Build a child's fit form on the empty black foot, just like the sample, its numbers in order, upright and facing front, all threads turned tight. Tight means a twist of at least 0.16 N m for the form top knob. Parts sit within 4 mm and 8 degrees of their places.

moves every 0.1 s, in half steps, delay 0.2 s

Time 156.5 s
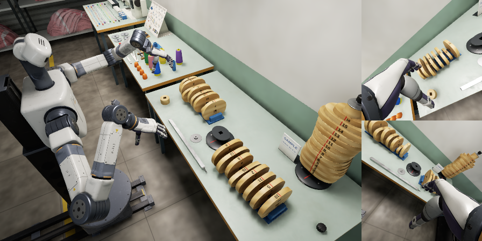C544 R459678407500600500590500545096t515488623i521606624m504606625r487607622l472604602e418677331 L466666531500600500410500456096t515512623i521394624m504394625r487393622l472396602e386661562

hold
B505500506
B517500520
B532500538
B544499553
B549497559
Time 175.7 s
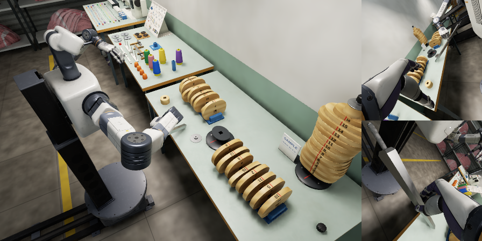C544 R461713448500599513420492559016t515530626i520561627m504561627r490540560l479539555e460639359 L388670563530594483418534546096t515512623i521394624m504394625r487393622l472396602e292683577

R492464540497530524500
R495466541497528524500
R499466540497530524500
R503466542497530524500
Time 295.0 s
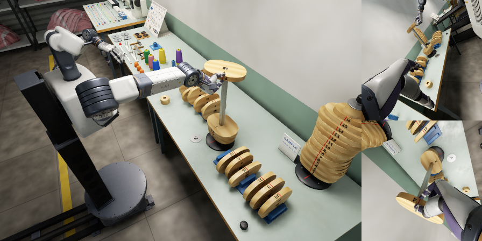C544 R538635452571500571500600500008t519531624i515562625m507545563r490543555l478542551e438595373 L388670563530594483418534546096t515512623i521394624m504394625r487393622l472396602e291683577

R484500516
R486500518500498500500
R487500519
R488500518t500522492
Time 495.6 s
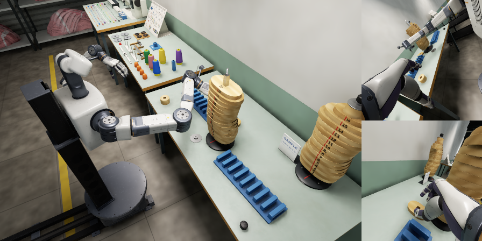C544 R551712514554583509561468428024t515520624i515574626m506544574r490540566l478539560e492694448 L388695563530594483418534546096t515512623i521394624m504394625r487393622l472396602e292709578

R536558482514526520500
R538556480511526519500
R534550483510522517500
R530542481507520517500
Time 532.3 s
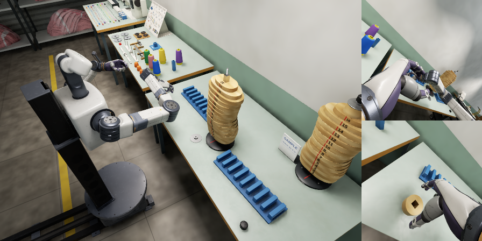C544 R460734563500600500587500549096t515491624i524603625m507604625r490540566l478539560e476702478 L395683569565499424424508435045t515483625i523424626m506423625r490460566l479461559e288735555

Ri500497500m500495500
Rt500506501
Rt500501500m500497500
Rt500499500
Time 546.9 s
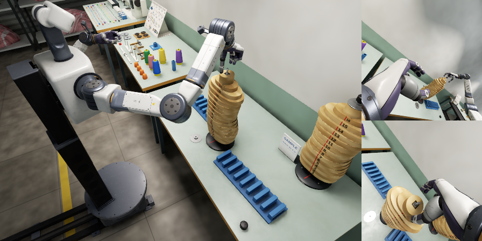C544 R545627467499600501564500577078t515501625i524593625m506593625r490540566l478539559e491629397 L395635570565499424424508435045t515483625i523424626m506423625r490460566l479461559e288686554

R418528509502512496500
R414550510501512494500
R417568508498512494500
R424576510497510495500
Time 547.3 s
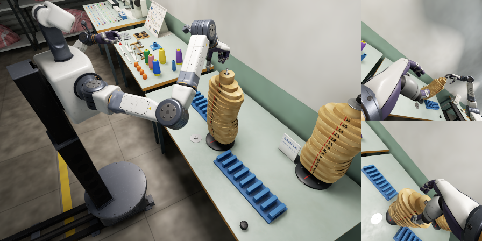C544 R529632469502600503570496571078t515501625i524593625m506593625r490540566l478539559e487632387 L395635570565499424424508435045t515483625i523424626m506423625r490460566l479461559e288686554

R431584510494510495500
R435588509494512495500
R441592507493512493500
R447594506491510494500
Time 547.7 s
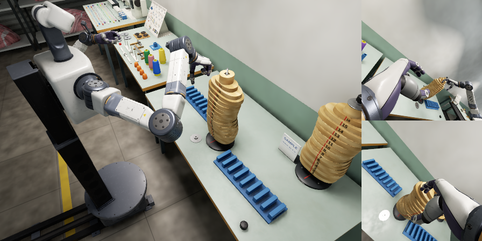C544 R514650471508600499576495565078t515501625i524593625m506593625r490540566l478539559e482634379 L395635570565499424424508435045t515483625i523424626m506423625r490460566l479461559e288686555

R455598505491510494500
R462600505491510494500
R467604506492510496500
R473606504492510496500e508528519
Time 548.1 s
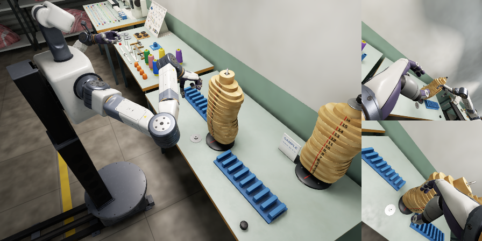C544 R504671472512599491581495559078t515501625i524593625m506593625r490540566l478539559e482639379 L395635570565499424424508435045t515483625i523424626m506423625r490460566l479461559e288686555

R481606501492510496500
R488606501493510497500
R497608500496510501500
R504608499498508501500
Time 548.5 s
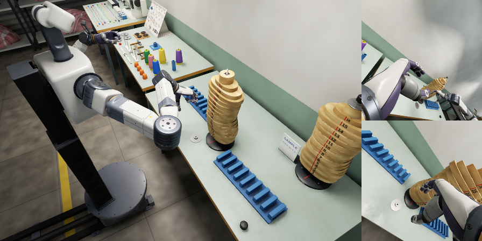C544 R499694472514598485585496553078t515501625i524593625m506593625r490540566l478539559e483646383 L395635570565499424424508435045t515483625i523424626m506423625r490460566l479461559e288686555

R514606500502506503500
R525606497506506505500
R534598496511506509500e493516497
R541590495515506511500
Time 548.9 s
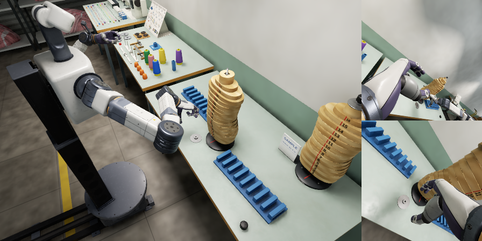C544 R502717472510598486588498548078t515501625i524593625m506593625r490540566l478539559e482654385 L395635570565499424424508435045t515483625i523424626m506423625r490460566l479461559e288686555

R541576495517506510500
R534562496517506510500
R523540498512504506500
R512524499507504503500
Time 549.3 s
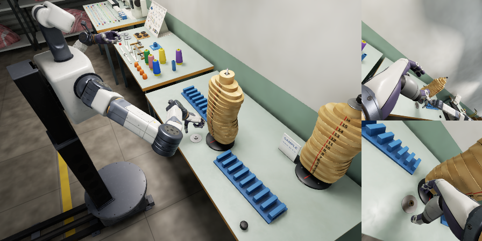C544 R510734471502600497590500544078t515501625i524593625m506593625r490540566l478539559e481657384 L395635570565499424424508435045t515483625i523424626m506423625r490460566l479461559e288686555

R503512500
R501504502
hold
hold
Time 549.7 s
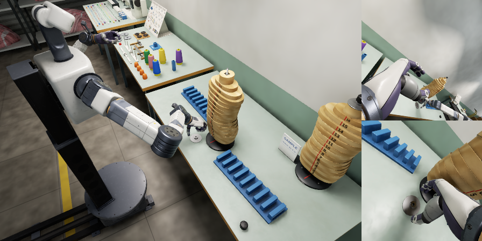C544 R511738471500600500591500542078t515501625i524593625m506593625r490540566l478539559e480658384 L395635570565499424424508435045t515483625i523424626m506423625r490460566l479461559e288686555

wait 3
Rt500511500i500488500m500488500
hold
Rt500511500i500489500m500488500
Rt500510500i500489500m500488500
Rt500510500i500495500m500495500
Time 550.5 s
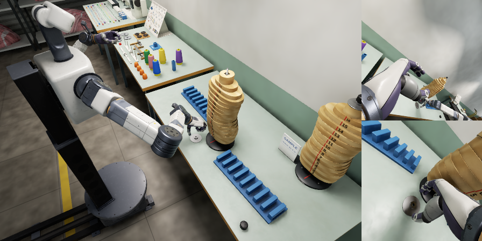C544 R511738472500600500591500542058t515510625i524582625m506583625r490540566l478539559e480658384 L395635570565499424424508435045t515483625i523424626m506423625r490460566l479461559e288686555

Rt500503500i500495500m500495500
Rt500503500i500497500
hold
Rt500507499i500496499m500496499r500500498l501500499
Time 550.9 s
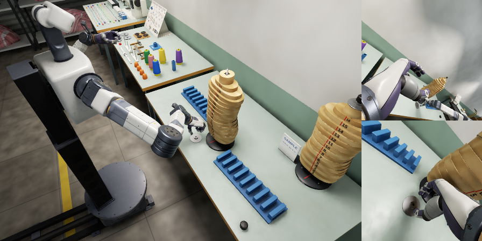C544 R512738472500600500591500542041t515519625i524574626m506574625r490540566l478539559e480658384 L395635570565499424424508435045t515483625i523424626m506423625r490460566l479461559e288686555

Rt500502500i500499500m500499500r501500500l501500500
Ri500501500m500501500
Rt500498500r500500501
Rm500501500
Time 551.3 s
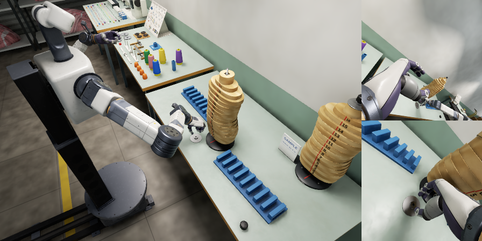C544 R512738472500600500591500542035t515522625i524572625m506572625r491540566l479539559e480658384 L395635570565499424424508435045t515483625i523424626m506423625r490460566l479461559e288686555

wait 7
R500506500
R499518498501500502500
R499532498
R499540498
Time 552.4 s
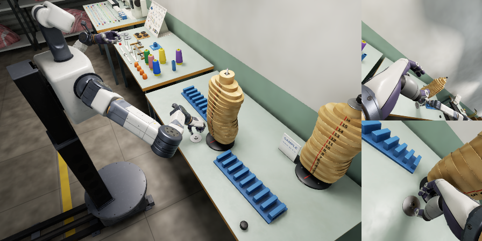C544 R511739471500600500591500542037t515521624i524573625m506573625r490540566l479539559e480659384 L395635570565499424424508435045t515483625i523424626m506423625r490460566l479461559e288686555

R499540498
R498534501
R500522500
R500510500
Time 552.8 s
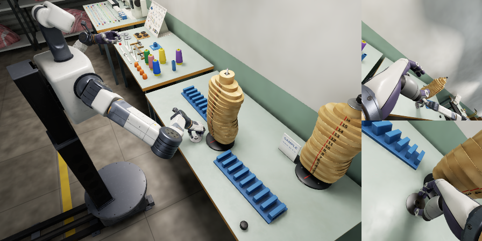C544 R511748471500600500591500542037t515521624i524573625m506573625r490540566l479539559e480663386 L395635570565499424424508435045t515483625i523424626m506423625r490460566l479461559e288686555

hold
hold
Rt500505500i500495500m500495500
hold
Ri500495500m500495500
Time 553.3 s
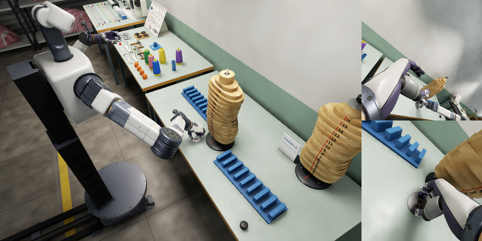C544 R511749471500600500591500542034t515522624i524572625m506571625r490540566l479539559e480663386 L395635570565499424424508435045t515483625i523424626m506423625r490460566l479461559e288686555

Rt500504500i500495500m500495500
Rt500504500i500495500m500495500
Rt500504500i500495500m500495500
Rt500504500i500495500m500495500
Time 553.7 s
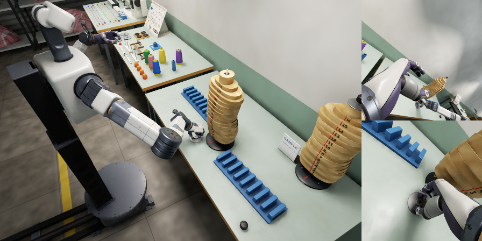C544 R511749471500600500591500542022t515528624i524565625m506564625r490540566l479539559e480663386 L395635570565499424424508435045t515483625i523424626m506423625r490460566l479461559e288686555

Rt500504500i500495500m500501500
Rt500499500i500494500m500501500
Rt500504499i500498499m500497499
Rt501510497i499497498m500494498r500500498l500500498
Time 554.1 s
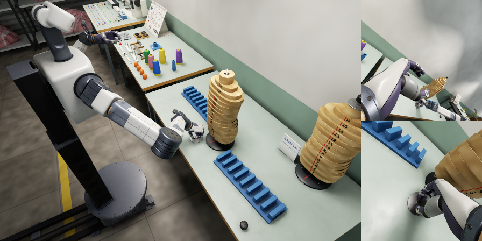C544 R511749471500600500591500542019t515529625i524560626m506564626r490540566l479539559e480663386 L395635570565499424424508435045t515483625i523424626m506423625r490460566l479461559e288686555

Rt501512497m500494498r500500497
Ri499497499r500500497l501500497
Ri499496499r500500497
Rr500500497l501500498
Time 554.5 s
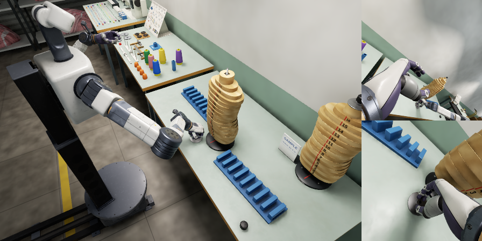C544 R511749471500600500591500542016t515530624i524560625m506562625r490540563l479540557e480663386 L395635570565499424424508435045t515483625i523424626m506423625r490460566l479461559e288686555

Rr500500497l500500498
Rr500500497l500500498
Ri499495498r500500497l500500498
R500498500t501511497l500501498
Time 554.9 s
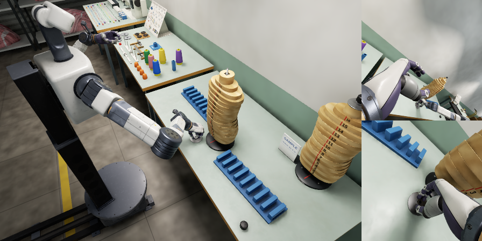C544 R511749471500600500591500542016t515530624i524560625m506562625r490540560l479540554e480663386 L395635570565499424424508435045t515483625i523424626m506423625r490460566l479461559e288686555

R500488500m500494498r500501498l500501498
R502474499
R499456498502500499500l500501499
R497440495502500496500t501512497r499501499e503464480
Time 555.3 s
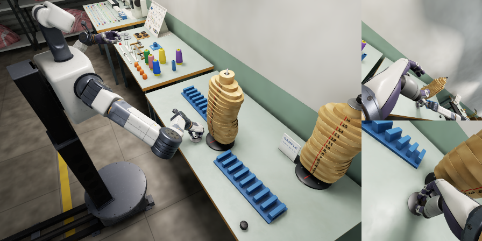C544 R511746471500600500591500542016t515530624i524560625m507562625r491540557l479541552e480662386 L395635570565499424424508435045t515483625i523424626m506423625r490460566l479461559e288686555

R488426484506502491500l500501499
R480418468510504486500t501513496m499493497r500502499
R479414453512506482500
R484412447512506482500r500502499
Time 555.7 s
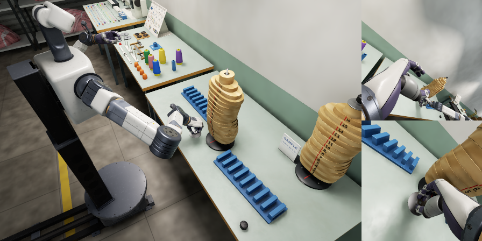C544 R509731468506600504591492541016t515530624i524560625m506562625r490542556l478542551e478653378 L395635570565499424424508435045t515483625i523424626m506423625r490460566l479461559e288686555

R495408445513506484500i499494498
R504410443511504487500
R514410444510502490500
R519412444510502493500
